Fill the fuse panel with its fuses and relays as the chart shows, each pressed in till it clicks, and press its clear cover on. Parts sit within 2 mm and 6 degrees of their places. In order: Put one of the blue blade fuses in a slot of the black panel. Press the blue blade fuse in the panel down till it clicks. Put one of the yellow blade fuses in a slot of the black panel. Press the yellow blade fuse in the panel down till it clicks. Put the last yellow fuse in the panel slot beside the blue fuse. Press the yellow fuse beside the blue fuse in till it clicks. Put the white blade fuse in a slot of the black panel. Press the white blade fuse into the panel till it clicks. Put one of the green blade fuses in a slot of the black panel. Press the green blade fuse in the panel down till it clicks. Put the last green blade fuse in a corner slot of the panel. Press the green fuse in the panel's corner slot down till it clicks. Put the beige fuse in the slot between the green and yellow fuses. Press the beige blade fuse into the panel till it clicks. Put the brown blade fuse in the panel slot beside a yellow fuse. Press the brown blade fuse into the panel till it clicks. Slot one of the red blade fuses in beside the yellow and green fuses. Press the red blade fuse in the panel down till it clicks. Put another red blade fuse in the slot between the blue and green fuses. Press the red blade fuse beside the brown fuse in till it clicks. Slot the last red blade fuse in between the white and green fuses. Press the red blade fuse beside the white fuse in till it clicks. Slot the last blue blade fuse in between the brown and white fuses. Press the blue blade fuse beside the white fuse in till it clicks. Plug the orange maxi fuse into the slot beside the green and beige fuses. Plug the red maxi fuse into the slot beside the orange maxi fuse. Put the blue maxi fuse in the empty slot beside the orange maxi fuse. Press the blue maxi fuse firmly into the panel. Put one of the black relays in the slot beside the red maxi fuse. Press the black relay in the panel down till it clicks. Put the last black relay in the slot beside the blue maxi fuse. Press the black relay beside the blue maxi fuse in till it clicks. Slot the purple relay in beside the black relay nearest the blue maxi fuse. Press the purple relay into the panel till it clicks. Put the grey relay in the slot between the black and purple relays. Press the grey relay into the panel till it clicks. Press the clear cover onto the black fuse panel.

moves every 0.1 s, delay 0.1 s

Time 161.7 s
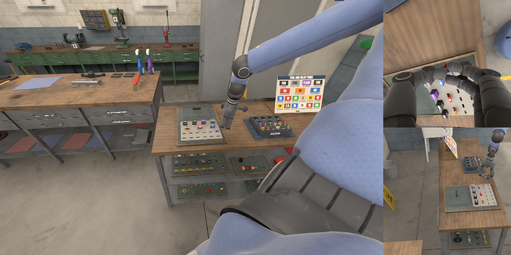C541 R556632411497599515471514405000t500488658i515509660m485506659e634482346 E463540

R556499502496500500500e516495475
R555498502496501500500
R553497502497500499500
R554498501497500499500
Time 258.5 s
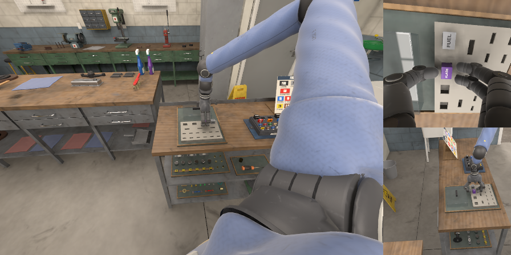C541 R519644432501600496510496401034t500471659i515527660m485527660e594495383 E463540

Rt500504500i500495500
Rt500504500i500495500m500495500
Rt500504500i500495500m500495500
Ri500495500m500495500
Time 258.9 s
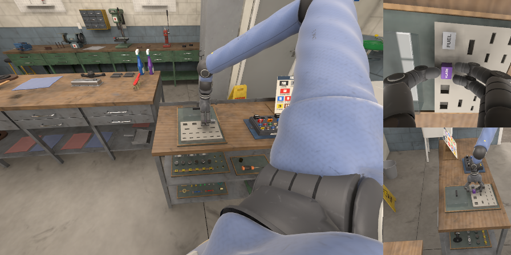C541 R519644432501600496510496401025t500475659i515523660m485522660e594495383 E463540

Rt500503500i500495500m500495500
Rt500504500i500495500m500495500
Rt500500499i500500499m500499499
Rt500503497i500498498m500497498
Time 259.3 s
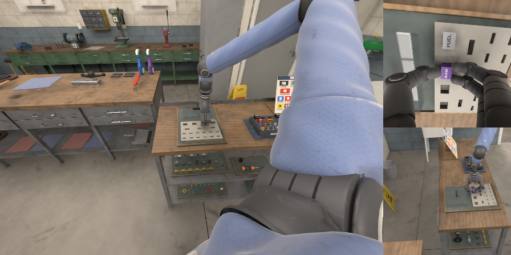C541 R519644432501600496510496401019t500477660i515518661m485518661e594495383 E463540

Rt500506496i500495497m500495497
Rt500509496i500493497m500493497
hold
Rt500509497i500493498m500492497
hold
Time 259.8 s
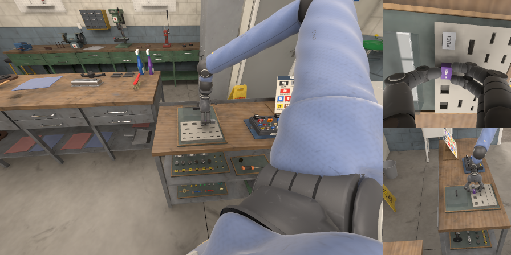C541 R519644432501600496510496401017t500478658i515518659m485517660e594495383 E463540

Rt500508496
Ri500492497
R500492499
R500484499
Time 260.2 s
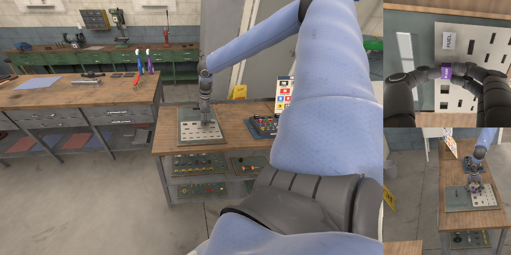C541 R519644432501600496510496401016t500478658i515517660m485517660e594495383 E463540

R499476498
R500470498
R507467499
R515468500
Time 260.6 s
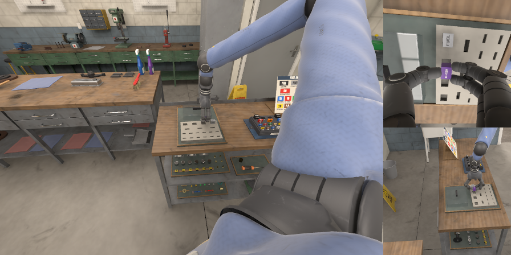C541 R520633432500600497510497401016t500478658i515517660m485517660e597489378 E463540

R527479501500500500500
R539491502
R548497503
R552498503e537514484
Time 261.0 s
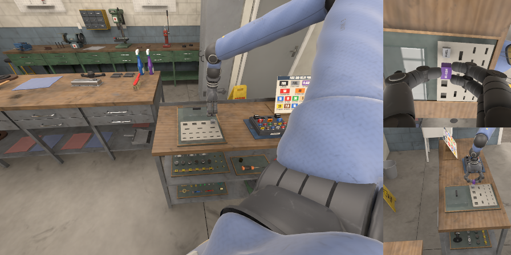C541 R533626433500600497510497401016t500478658i515517660m485517660e610490371 E463540

R553498502
R553498502
R553497503
R553498503
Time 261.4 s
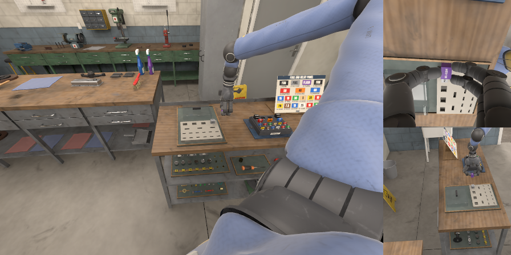C541 R556626435499600496510496401016t500478658i515517660m485517660e626495363 E463540

R554498502
R554498502
R554497503
R554497503
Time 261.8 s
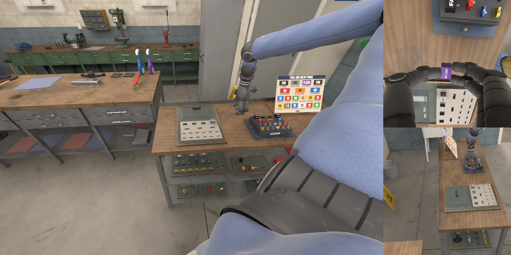C541 R579626437499600496510496401016t500478658i515517660m485517660e636497354 E463540

R554497503
R553498502
R553498502501501499500
R553498503
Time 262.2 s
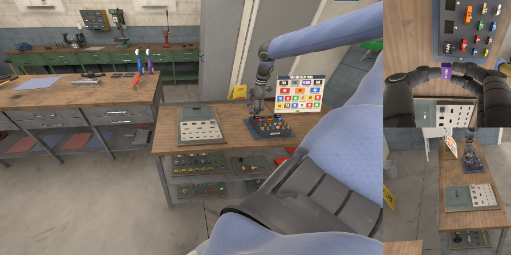C541 R602626439499600496510496401016t500478658i515517660m485517660e641495347 E463540

R552497503
R550499502
R543505501
R533511501500500499500
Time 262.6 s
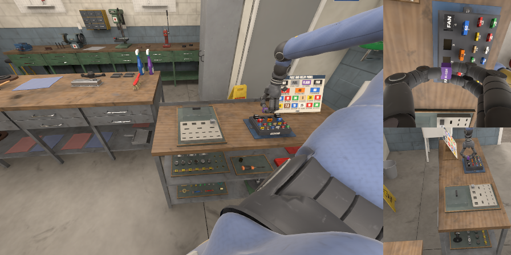C541 R624627441499600497509497400016t500478658i515517660m485517660e644494343 E463540

R520515500
R508515499
R501508498
hold
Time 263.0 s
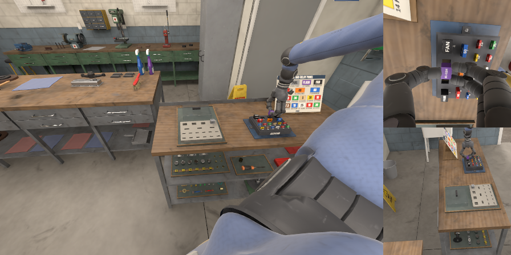C541 R632634442500600496509496401016t500478658i515517660m485517660e644497344 E463540

hold
R499498499
hold
hold
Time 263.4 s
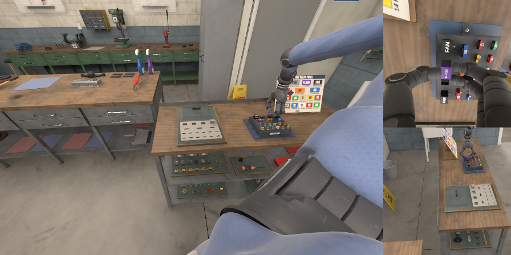C541 R632633442500600497509497400016t500478658i515517660m485517660e644497345 E463540

hold
hold
R499498498
R499498498
hold
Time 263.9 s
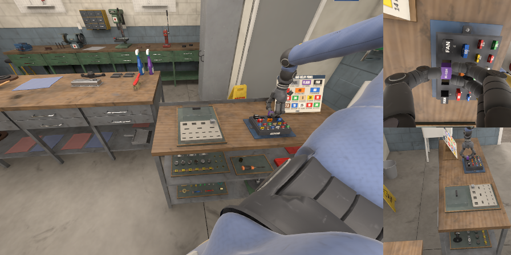C541 R631634442500600497509497401016t500478658i515517660m485517660e644497345 E463540

hold
R500499498
R500501498501500500500
R500502498
R500503498
R500503498
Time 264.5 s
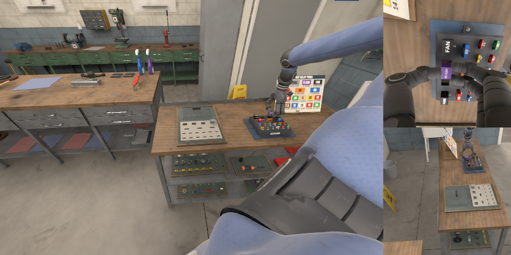C541 R631635442500600497509497400016t500478658i515517660m485517660e645498344 E463540

R500502498t500506498i500494497m500494497
R500500499t500502499i500498499m500498499
Rt500499500i500501500m500501500
Rt500498500i500502500m500502500
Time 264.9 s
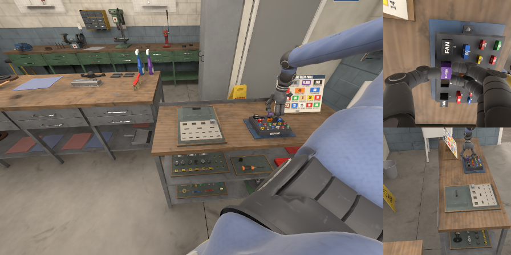C541 R632636442500600497509497400017t500478658i515517660m485517660e645499345 E463540

Rt500497500i500503500m500503500
Rt500496500i500504500m500504500
Rt500493500i500509500m500509500
Rt500496500i500507500m500507500
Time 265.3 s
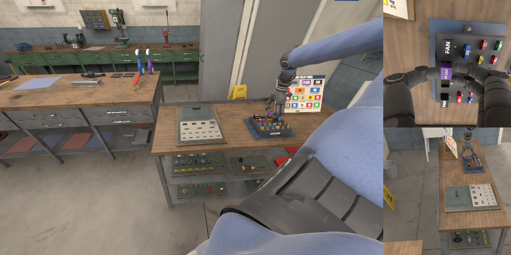C541 R632636442500600497509497400025t500474658i515521660m485521660e645499345 E463540

Rt500498500
hold
hold
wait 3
R500488498
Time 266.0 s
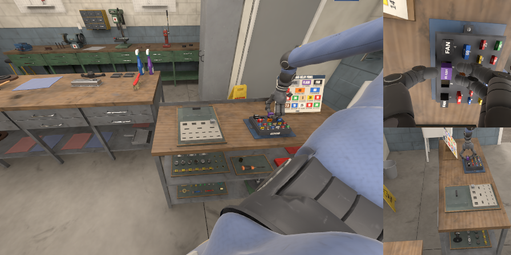C541 R632636442500600497509497400034t500471658i515527660m485527660e645499345 E463540

R500478497
R499481494499500500500
R499491489497500500500
R500499485496500500500
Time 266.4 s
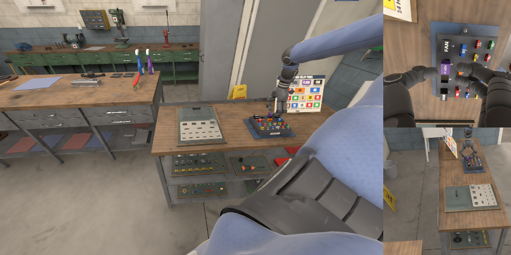C541 R632630440500600496509496401034t500471658i515527660m485527660e644495343 E463540

R501501483496500500500
R501503487
R500504494
R499505498
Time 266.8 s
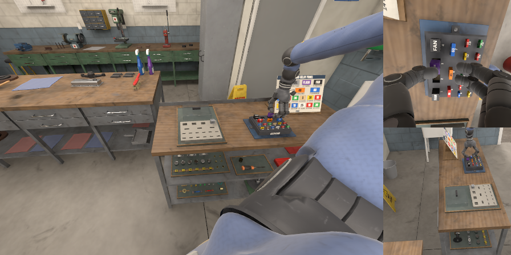C541 R632632435500600492509492401034t500471658i515527660m485527660e644494342 E463540

R500506499
R500508499t500500501
R501509498t500499502
R501510498t500498503
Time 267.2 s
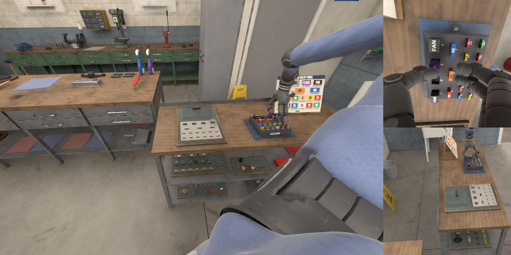C541 R632633436500600493509493401032t500473656i515527660m485527660e645495343 E463540

R501511498t500496505
R500513498t500495506
R500515497t500494507
Rt500492508
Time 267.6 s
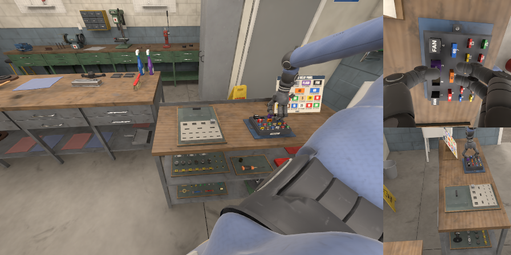C540 R632635437500600494509494401029t500475654i515527660m485527660e646497344 E463540

R501514496
Rt500492508
Rt500490509
R500509496
R499501496t500489510
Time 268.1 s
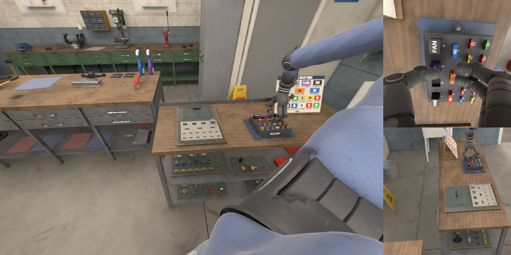C540 R633636437500600495509495401030t500474656i515527660m485527660e646497343 E463540

R496493497t500489510
R485486498t500490508
R470481499t500492505
R457485498t500500498
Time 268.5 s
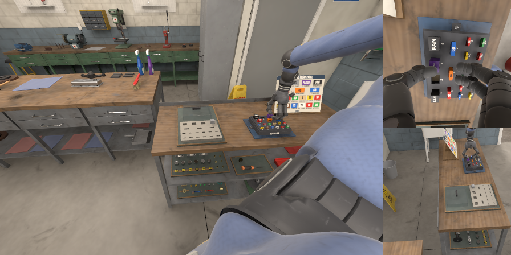C541 R630633435500600493509493401039t500466664i515527660m485527660e644495342 E463540

R449492497t500506494
R445498498500500500500t500507494
R444499499501500500500t500505496
R444499499
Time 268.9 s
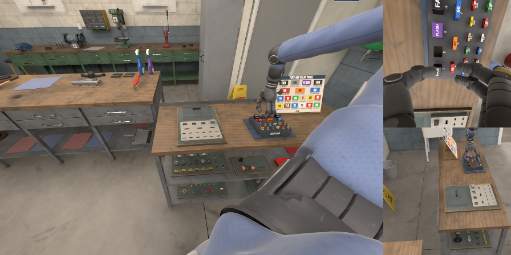C541 R606629435501600493509493401035t500469660i515527660m485527660e641495348 E463540

R444499498501500501500
R443499498
R444498498501499501500
R444499499e481505523
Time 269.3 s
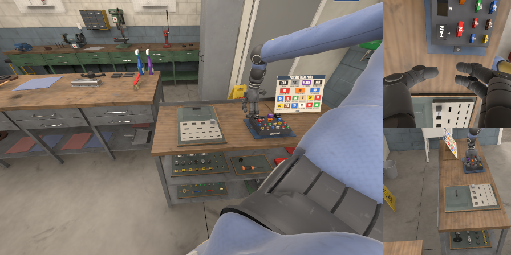C541 R582629434501600494509494401034t500470659i515527660m485527660e636499356 E463540

R444499499501500501500e477501524
R443498499
R443498498501500501500
R445499498
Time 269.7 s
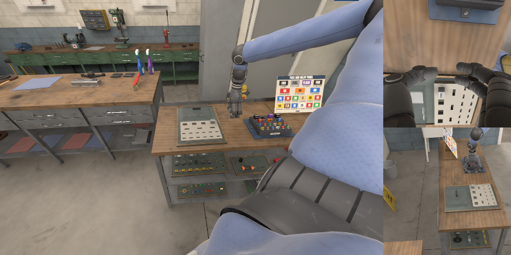C541 R557629434502600495510495401034t500470659i515527660m485527660e623497366 E463540

R448500499
R456508499501500502500
R467516499
R483519499501500501500
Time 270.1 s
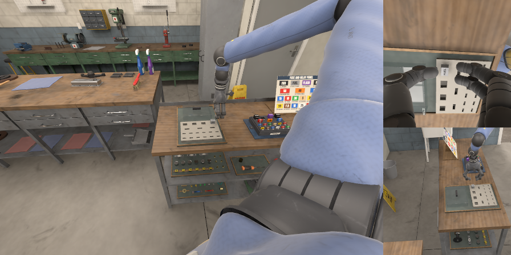C541 R539631433501600496510496401034t500470659i515527660m485527660e612495373 E463540

R494517500
R499509499
hold
R501498498
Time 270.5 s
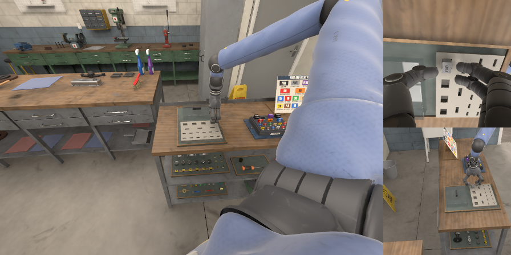C541 R534639433501600496510496401034t500470659i515527660m485527660e608497376 E463540

hold
R500499499
hold
hold
hold
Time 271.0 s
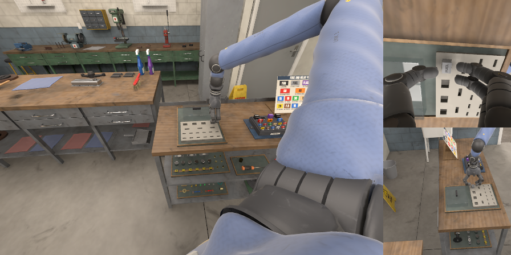C541 R534639433501600497510497401034t500470659i515527660m485527660e608497377 E463540

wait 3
R501499499
R502501498
R501504498
R500506498
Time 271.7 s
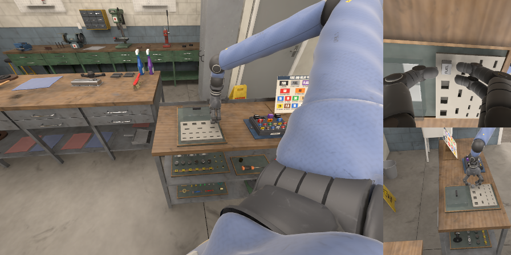C541 R535640433501600497510497401034t500470659i515527660m485527660e608498377 E463540

R500506499
R500505499
R500504499
R499503498
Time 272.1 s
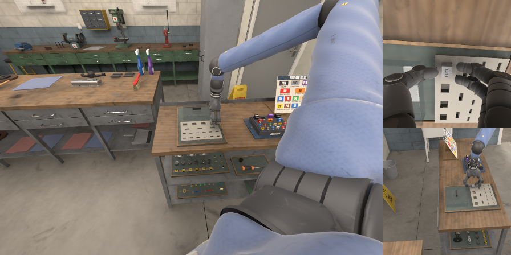C541 R535643433501600496510496401034t500470659i515527660m485527660e608499378 E463540

R499502498
hold
hold
Rt500503500i500496500m500496500
Rt500504500i500495500m500495500
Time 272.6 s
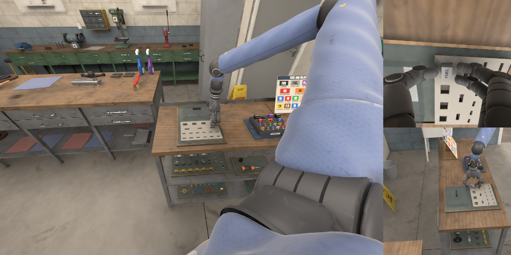C541 R534644433501600497510497401034t500471659i515527660m485527660e608500378 E463540

R500498499t500504500m500495500
Rt500504500i500495500m500495500
Rt500503500i500495500m500495500
Rt500503500i500495500m500495500
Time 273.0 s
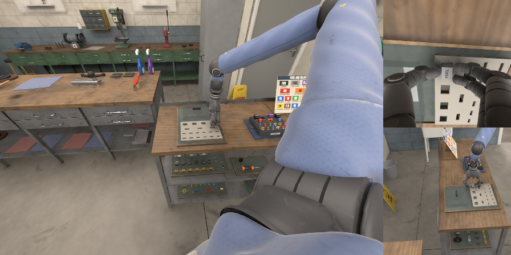C541 R535644433501600497510497401023t500475659i515521660m485521660e608500378 E463540

Rt500504500i500495500m500495500
Rt500499499i500500501m500499500
Rt500502498i500498499m500498499
Rt500506496i500495497m500495497
Rt500509495i500493496m500493496
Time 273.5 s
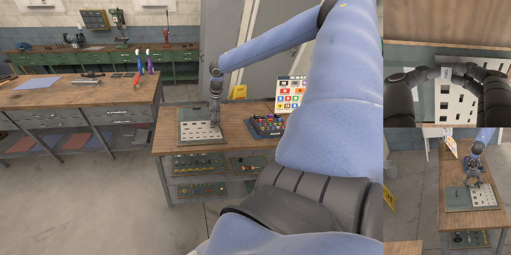C541 R535644433501600497510496401018t500477658i515518660m485518660e608500378 E463540

Rt500508496i500494497
Rt500509496i500493497m500492497
hold
hold
R500491498
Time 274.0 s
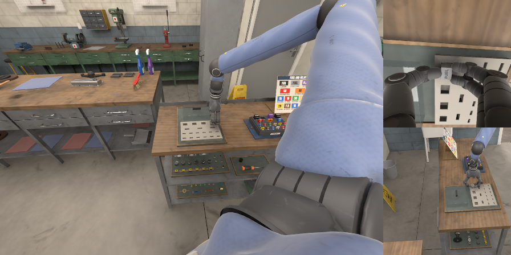C541 R535644433501600497510496401016t500478658i515517659m485517660e608500378 E463540

R500483498
R500473499
R501467499
R509465499
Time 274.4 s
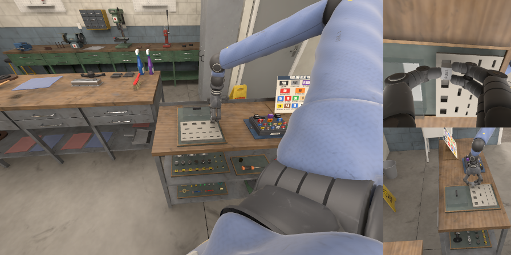C541 R535634433500600497510497401016t500478658i515517659m485517660e610495374 E463540

R519469500
R533481501
R545492502
R552498503
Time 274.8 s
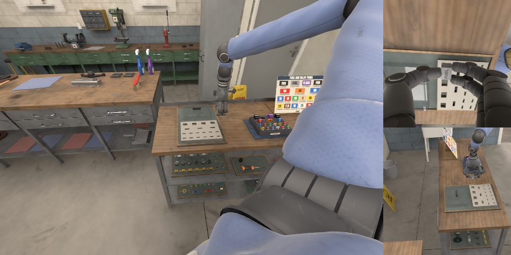C541 R546626434500600497510497401016t500478658i515517659m485517660e617493369 E463540

R555499503
R556498502
R557498502
R557498503
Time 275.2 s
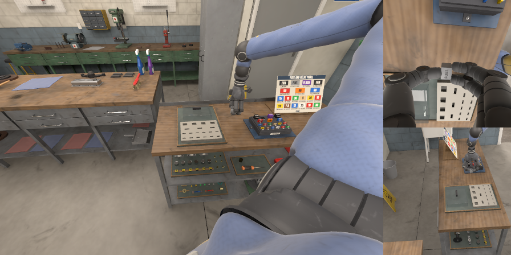C541 R569626436499600496510496401016t500478658i515517659m485517660e631498360 E463540

R557498503
R557498503
R557498502
R557498503
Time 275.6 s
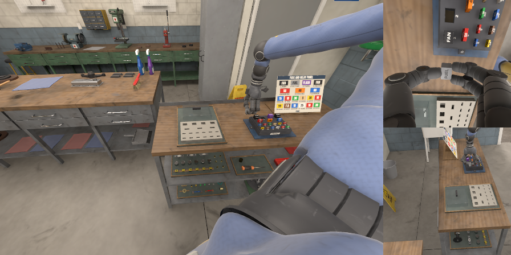C541 R596626439499600496510496401016t500478658i515517659m485517660e641498349 E463540

R554498503
R547504502
R538510501
R523515500
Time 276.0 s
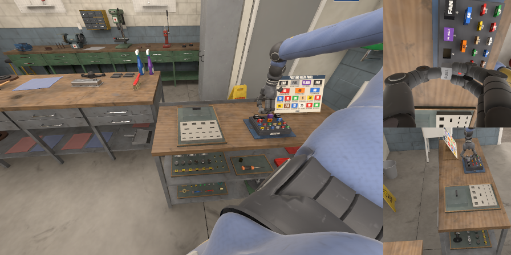C541 R617629441500600496510496401016t500478658i515517659m485517660e644497345 E463540

R509516499
R501509499
R500501498t500508497m500492496
hold
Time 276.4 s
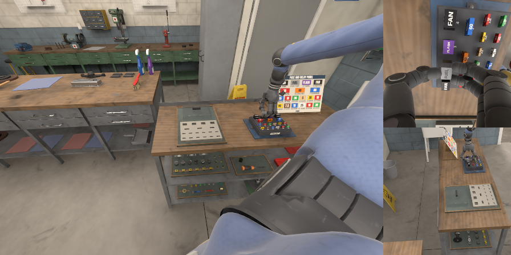C541 R619634441500600496510496401016t500478658i515517659m485517660e645500346 E463540

hold
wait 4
R499498499
hold
hold
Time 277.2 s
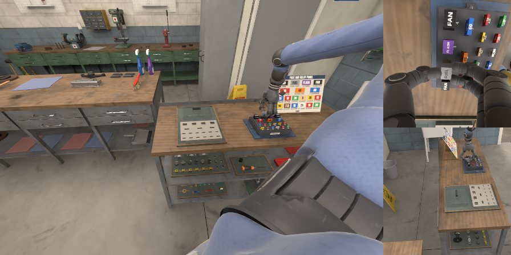C541 R619633441500600496510496401016t500478658i515517659m485517660e644500346 E463540

hold
R500501497503500500500
R500503496505500501500
R500503497504500501500
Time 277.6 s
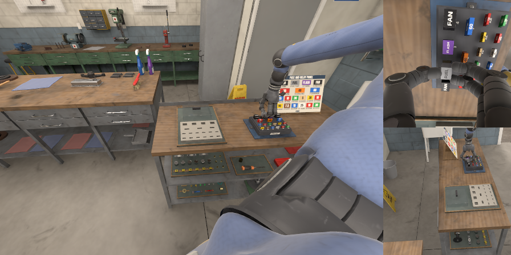C541 R619635441500600500510500400016t500478658i515517659m485517660e646500343 E463540

R500502498
R499503499
R499503499t500506498i500494498m500494497
Rt500502499i500498499m500498499
